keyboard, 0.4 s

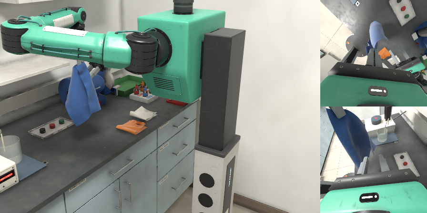R -349 513 1567, -50 52 -69, -81 1 59, 33. L -355 417 1459, 0 100 0, -10 0 99, 2. Base. Camera 832, 0 39 92, 100 -1 0

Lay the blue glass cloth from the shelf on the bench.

R> a24 f12 s9 k1 q9 j1 L> x2
